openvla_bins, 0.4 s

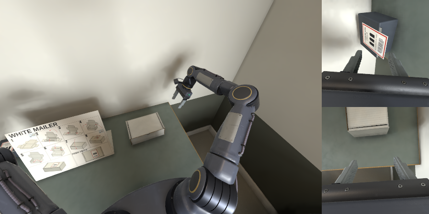R 106 -34 836, -39 72 57, -35 -69 63, 80. L -879 266 655, -47 -4 88, 20 97 15, 58. Base. Camera 788, 0 -68 -73

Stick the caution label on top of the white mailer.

129 128 129 128 128 128 185 128 127 128 128 128 128 134 128 128 128
